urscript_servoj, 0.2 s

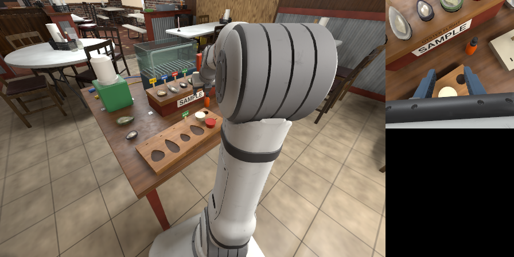R joints 23 3 107 12 38 -20, 563 -186 150, 54 -9 -84, -18 -98 -1, 50. Torso joints 261. Base. Camera -1 115 498, 67 -31 -68, -42 -91 0
servoj([0.4073, 0.0476, 1.8745, 0.2061, 0.6661, -0.3471])
rq_move(138)
set_torso([0.261])
set_base([0.000, 0.000, 0.0000])

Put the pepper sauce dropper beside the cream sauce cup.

servoj([0.4196, 0.0912, 1.8325, 0.0812, 0.6277, -0.1285])
